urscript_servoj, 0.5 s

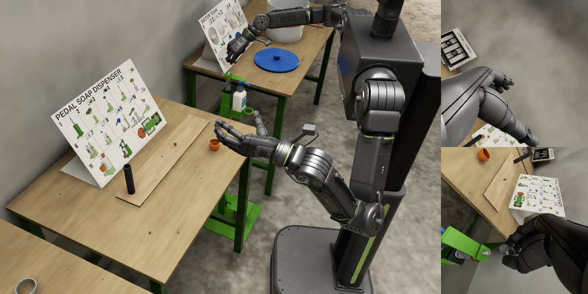R joints -4 75 -7 95 96 -40 -69, 494 -450 1030, 37 -21 -90, 57 82 4, 9, tips 13 27 105, 21 48 106, 5 49 105, -8 36 47, -18 35 42. L joints -2 31 47 130 85 -53 69, 429 366 1350, 55 -82 16, -83 -56 -6, 81, tips 13 10 103, 18 -89 104, 3 -90 105, -11 -90 102, -24 -88 86. Torso joints 869. Base. Camera 409 1116 1934, 6 -74 -67, -99 -10 3
servoj([-0.0623, 1.3021, -0.1163, 1.6616, 1.6786, -0.6937, -1.1994]) # right
rq_move(226) # right
set_thumb([0.013, 0.027, 0.105]) # right
set_index([0.021, 0.048, 0.106]) # right
set_middle([0.005, 0.049, 0.105]) # right
set_ring([-0.008, 0.036, 0.047]) # right
set_little([-0.018, 0.035, 0.042]) # right
servoj([-0.0303, 0.5424, 0.8273, 2.2664, 1.4872, -0.9321, 1.2091]) # left
rq_move(0) # left
set_thumb([0.013, 0.010, 0.103]) # left
set_index([0.018, -0.089, 0.104]) # left
set_middle([0.003, -0.090, 0.105]) # left
set_ring([-0.011, -0.090, 0.102]) # left
set_little([-0.024, -0.088, 0.086]) # left
set_torso([0.869])
set_base([0.000, 0.000, 0.0000])

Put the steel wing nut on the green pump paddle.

servoj([0.3996, 1.1130, -0.3401, 1.3246, 1.6995, -1.1748, -1.1817]) # right
rq_move(255) # right
set_thumb([0.015, 0.042, 0.100]) # right
set_index([0.019, 0.038, 0.102]) # right
set_middle([0.005, 0.041, 0.102]) # right
set_ring([-0.009, 0.036, 0.047]) # right
servoj([-0.0307, 0.5421, 0.8283, 2.2667, 1.4883, -0.9324, 1.2086]) # left
set_base([0.000, 0.000, 0.0001])
